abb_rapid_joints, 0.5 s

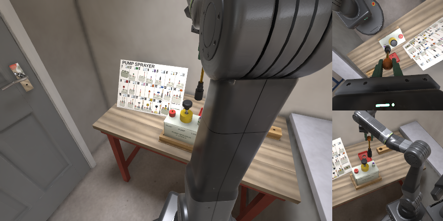R joints -26 12 64 0 104 -127, 451 122 454, 0 1 -100, 44 90 1, 25. Torso joints 366. Base. Camera -92 34 676, 69 30 -66, 40 -92 0
MoveAbsJ [-26.4,12.2,63.6,0.2,104.0,-127.3], vmax, fine, tool0;
g_MoveTo 24.9;
Set_torso [366.2];
Set_base [0.0,0.0,0.0];

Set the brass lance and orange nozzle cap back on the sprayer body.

MoveAbsJ [-23.1,11.3,77.2,-0.2,91.4,-142.8], vmax, fine, tool0;
g_MoveTo 0.0;
Set_base [0.0,0.1,0.0];
